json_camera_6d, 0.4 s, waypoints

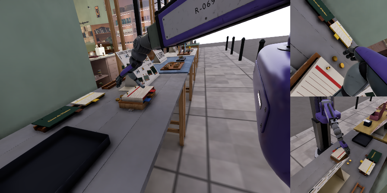R -79 -48 693, 19 84 51, -92 -3 39, 93, tips 15 -29 112, 21 121 107, 4 122 111, -13 123 108, -30 117 85. Base. Camera 1107, -12 -91 -39
{"arm": {"position": [-0.079, -0.048, 0.693], "rotation": [-0.342, 0.546, -0.765, -0.921, -0.032, 0.389], "gripper": 0.093, "thumb": [0.015, -0.029, 0.112], "index": [0.021, 0.121, 0.107], "middle": [0.004, 0.122, 0.111], "ring": [-0.013, 0.123, 0.108], "little": [-0.030, 0.117, 0.085]}, "base": [0.000, 0.000, 0.000]}

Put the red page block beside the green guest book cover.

{"arm": {"position": [-0.043, -0.057, 0.701], "rotation": [-0.337, 0.556, -0.760, -0.919, -0.020, 0.394], "gripper": 0.093, "thumb": [0.015, -0.029, 0.112], "index": [0.021, 0.122, 0.107], "middle": [0.004, 0.123, 0.111], "ring": [-0.013, 0.123, 0.108], "little": [-0.030, 0.117, 0.085]}, "base": [0.000, 0.000, 0.000]}
